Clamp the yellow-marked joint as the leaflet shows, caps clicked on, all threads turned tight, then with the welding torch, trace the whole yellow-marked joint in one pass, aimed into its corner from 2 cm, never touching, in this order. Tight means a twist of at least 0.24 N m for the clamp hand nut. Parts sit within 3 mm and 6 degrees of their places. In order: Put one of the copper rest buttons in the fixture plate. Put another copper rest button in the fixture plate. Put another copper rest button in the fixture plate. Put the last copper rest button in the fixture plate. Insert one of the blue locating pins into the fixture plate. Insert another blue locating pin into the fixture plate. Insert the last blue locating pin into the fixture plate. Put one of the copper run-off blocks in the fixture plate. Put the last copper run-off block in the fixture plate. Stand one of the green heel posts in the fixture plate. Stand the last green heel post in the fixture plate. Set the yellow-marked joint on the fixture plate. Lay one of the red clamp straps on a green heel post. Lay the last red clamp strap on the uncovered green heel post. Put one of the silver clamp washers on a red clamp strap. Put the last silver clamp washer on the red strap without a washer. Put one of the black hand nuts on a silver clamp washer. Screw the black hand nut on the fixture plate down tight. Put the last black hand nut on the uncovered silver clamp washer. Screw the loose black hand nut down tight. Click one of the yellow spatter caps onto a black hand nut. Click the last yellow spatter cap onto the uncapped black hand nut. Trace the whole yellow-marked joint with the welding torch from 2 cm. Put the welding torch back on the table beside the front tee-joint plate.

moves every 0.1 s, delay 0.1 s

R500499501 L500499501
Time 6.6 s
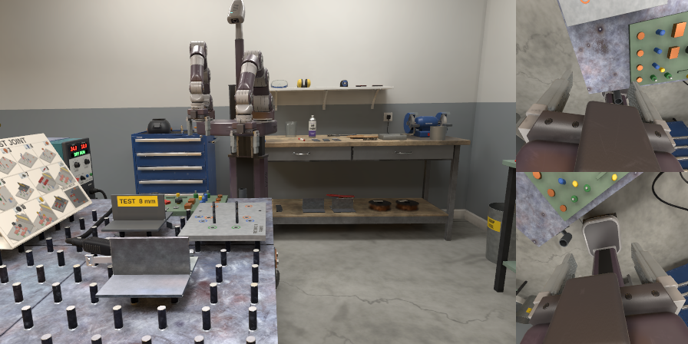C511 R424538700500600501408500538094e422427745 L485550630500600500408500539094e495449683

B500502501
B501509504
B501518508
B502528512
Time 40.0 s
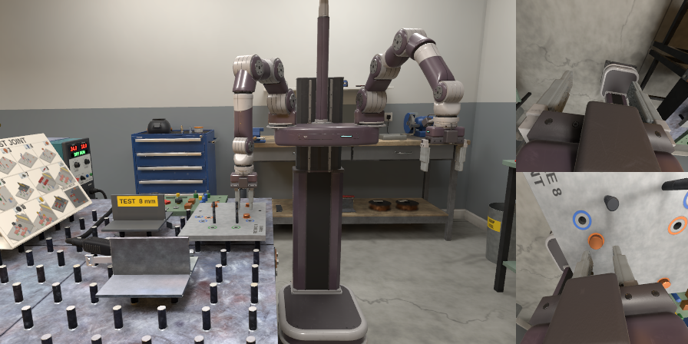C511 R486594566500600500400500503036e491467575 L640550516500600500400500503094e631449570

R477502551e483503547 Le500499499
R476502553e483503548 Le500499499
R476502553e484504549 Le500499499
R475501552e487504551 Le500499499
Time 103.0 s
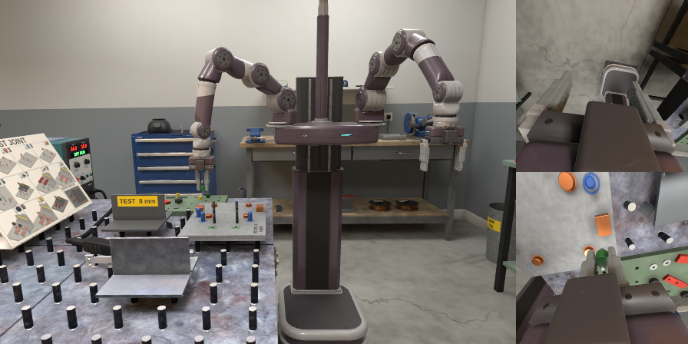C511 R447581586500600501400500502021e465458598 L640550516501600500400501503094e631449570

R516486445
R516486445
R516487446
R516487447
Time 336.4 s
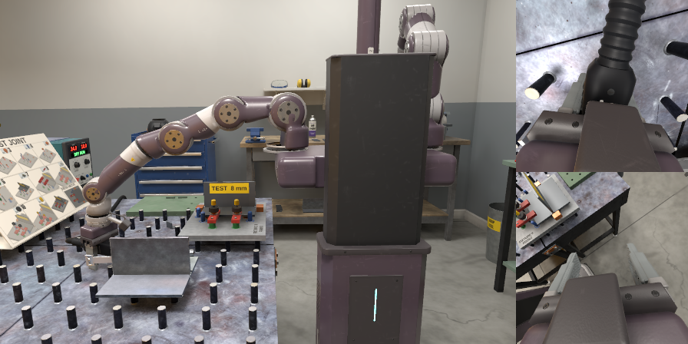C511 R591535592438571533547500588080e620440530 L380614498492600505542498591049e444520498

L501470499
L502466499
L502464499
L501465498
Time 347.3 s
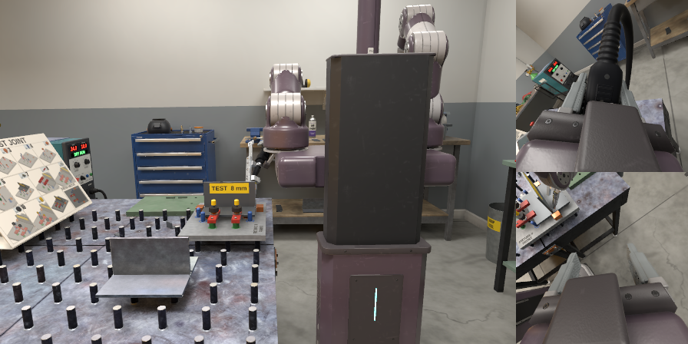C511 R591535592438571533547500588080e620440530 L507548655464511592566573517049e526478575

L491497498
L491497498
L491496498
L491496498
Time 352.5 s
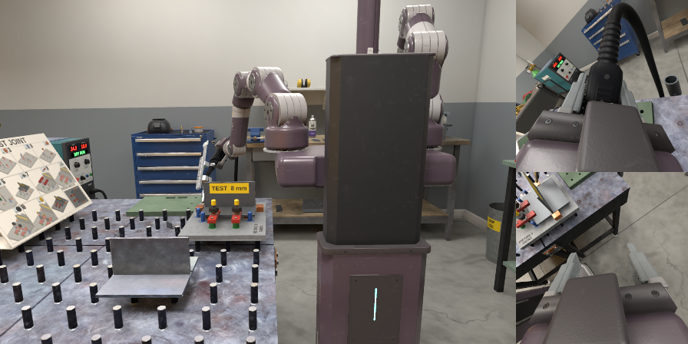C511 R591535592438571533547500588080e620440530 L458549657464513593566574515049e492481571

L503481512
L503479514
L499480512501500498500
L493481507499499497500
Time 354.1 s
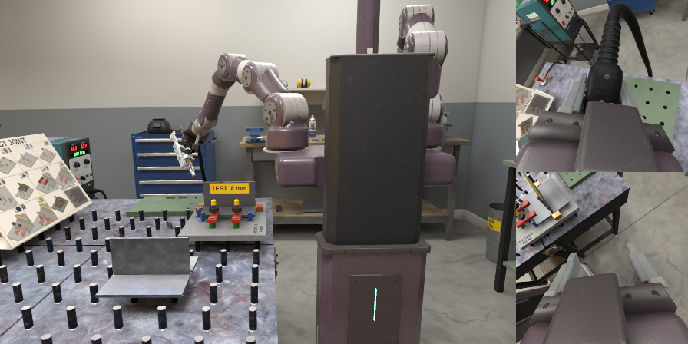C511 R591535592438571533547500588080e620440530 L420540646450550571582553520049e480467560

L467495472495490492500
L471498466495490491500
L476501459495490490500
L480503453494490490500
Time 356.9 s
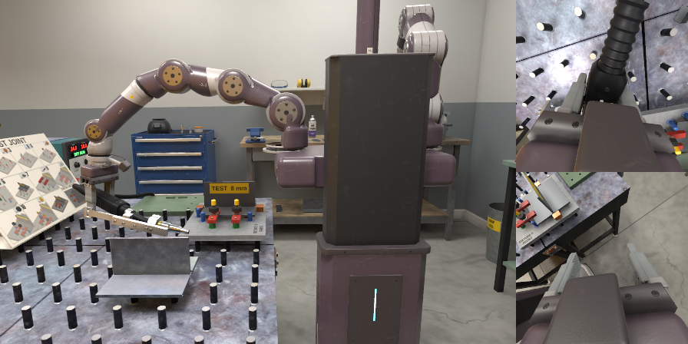C511 R591535592438571533547500588080e620440530 L380574505490599502546503589051e445480503

L503526493503496500500
L502522497503497500500
L502514499
L502504499
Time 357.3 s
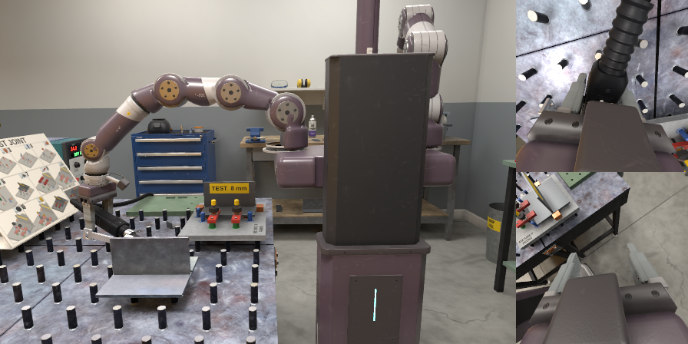C511 R591535592438571533547500588080e620440530 L380586501491599505544499590051e442489500

hold
hold
hold
hold
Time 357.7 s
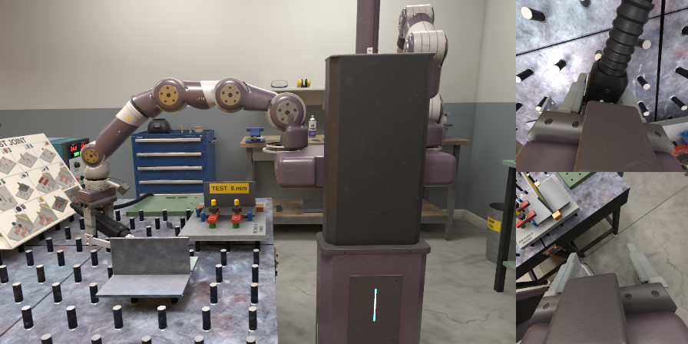C511 R591535592438571533547500588080e620440530 L380589501492600505544499590051e442491500

hold
hold
hold
hold
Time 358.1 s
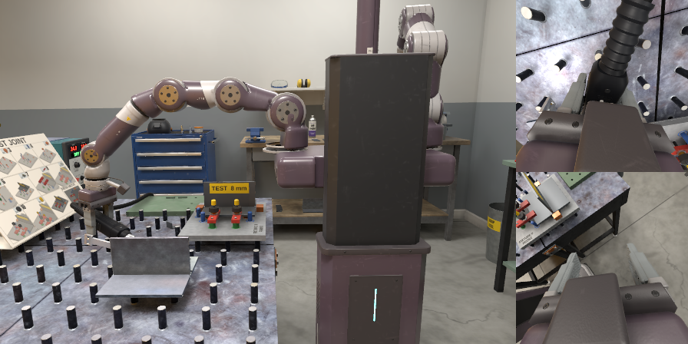C511 R591535592438571533547500588080e620440530 L380589501492600505544499590051e442491500

hold
L501504499
L501514498
L501521496
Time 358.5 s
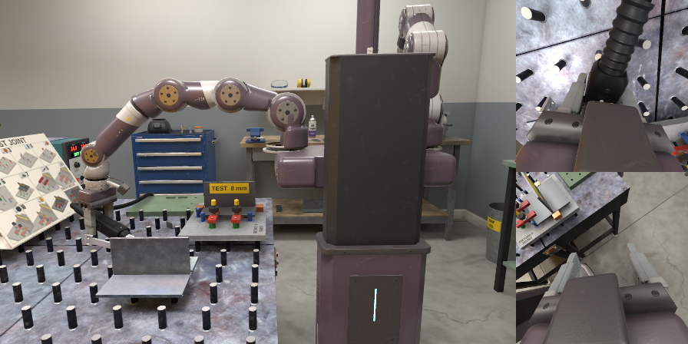C511 R591535592438571533547500588080e620440530 L380589501492600505544499590051e442492500

L501523496
L502522495
L502520495
L501516496
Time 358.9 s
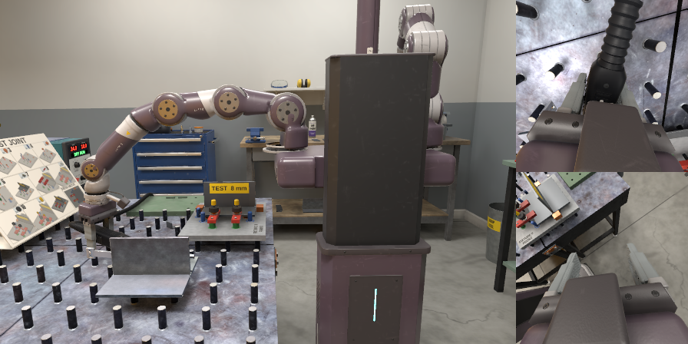C511 R591535592438571533547500588080e620440530 L380600499493600505543498590051e441502499

L501513497
L501510498
L502509499
hold
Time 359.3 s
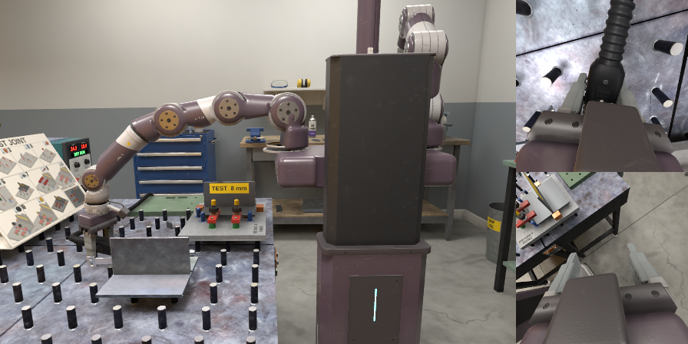C511 R591535592438571533547500588080e620440530 L380606498492600505543499590050e441508498

L502503500
hold
hold
hold
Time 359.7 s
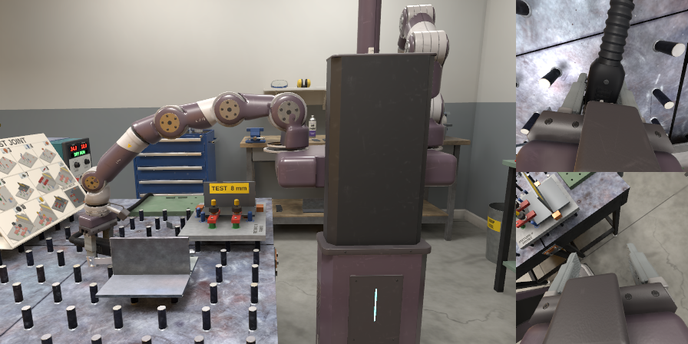C511 R592535592438571533547500588080e620440530 L380607498492600505543499590050e441509498

L501495499500500500500
hold
hold
L502499500
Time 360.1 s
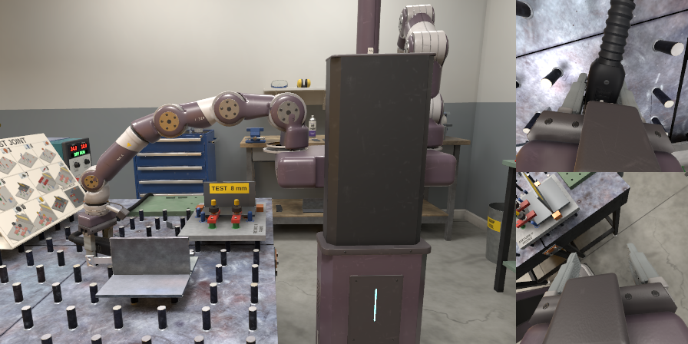C511 R591535592438571533547500588080e620440530 L380606498492600506544499590050e441508498

L502494499500500500500
hold
hold
hold
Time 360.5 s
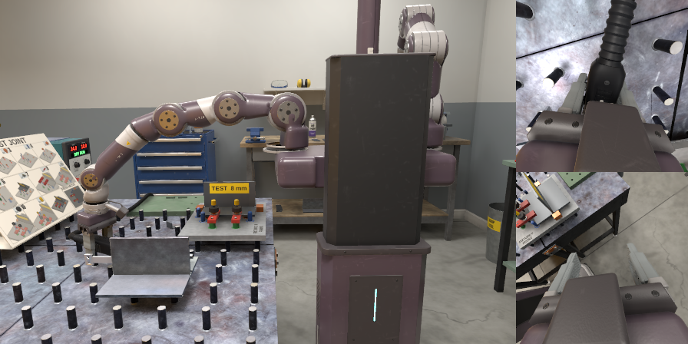C511 R591535592438571533547500588080e620440530 L380605498492600506545499589050e441507498

hold
L501502501500499500512
hold
hold
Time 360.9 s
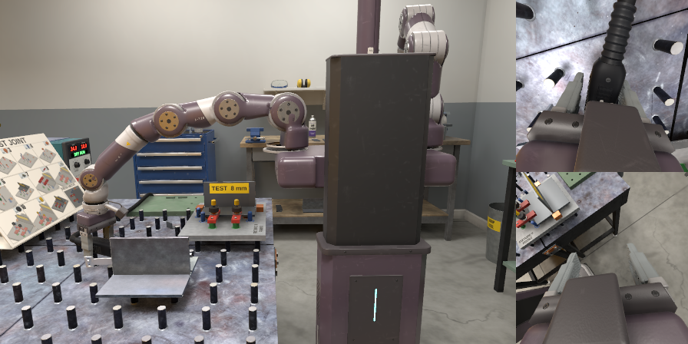C511 R591535592438571533547500588080e620440530 L379605497492600505545499589062e441508498

hold
L503498501500498501500
L504493501501497501500
L505482500
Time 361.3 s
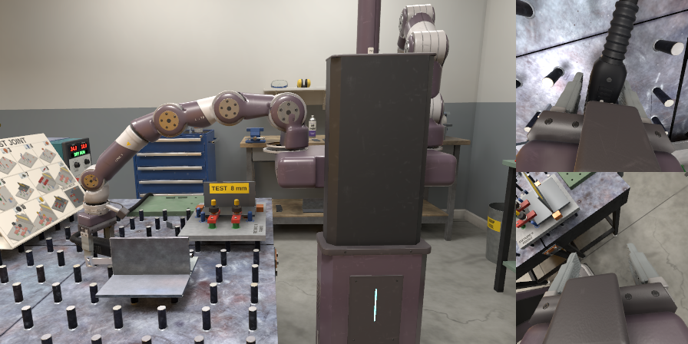C511 R591535592438571533547500588080e620440530 L380605498492599505543499590062e441508498

L504467499
L503455499
L502449500
L502454500
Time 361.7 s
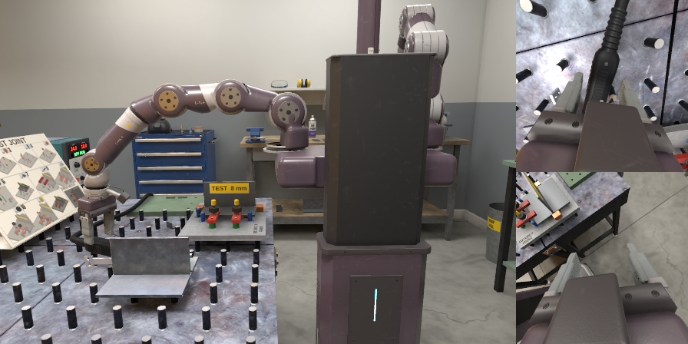C511 R591535592438571533547500588080e620440530 L381591497491599506542498591062e442495497

L501465500
L501479500
L501490500
hold
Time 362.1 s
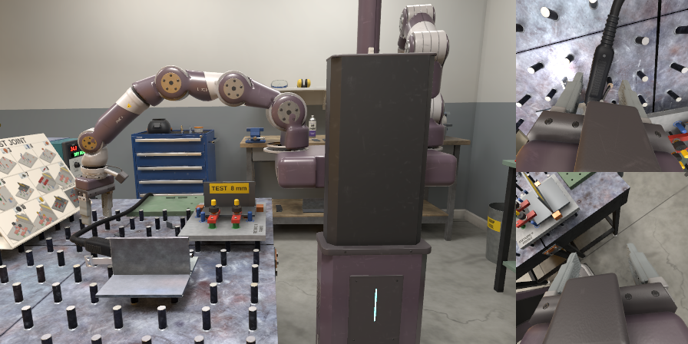C511 R591535592438571533547500588080e620440530 L381579497491599506542498591062e444484498

hold
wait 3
L501500500
hold
hold
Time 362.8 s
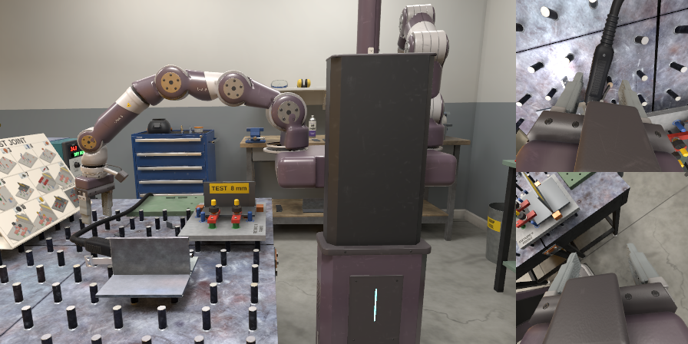C511 R591535592438571533547500588080e620440530 L381579497492599506542498591062e444484498

hold
hold
hold
hold
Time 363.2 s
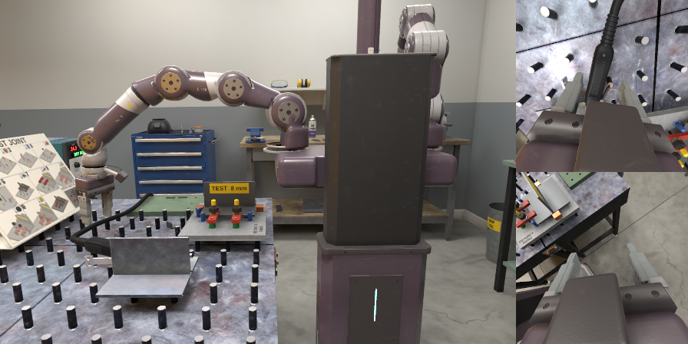C511 R591535592438571533547500588080e620440530 L381579498492599506542498591062e444484498

hold
hold
hold
hold
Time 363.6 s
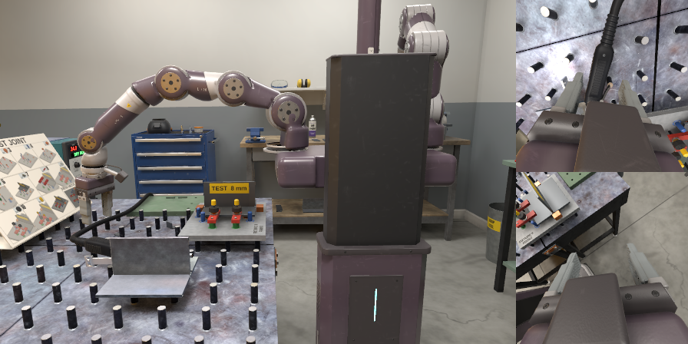C511 R591535592438571533547500588080e620440530 L381579498492599506542498591062e444484498

done
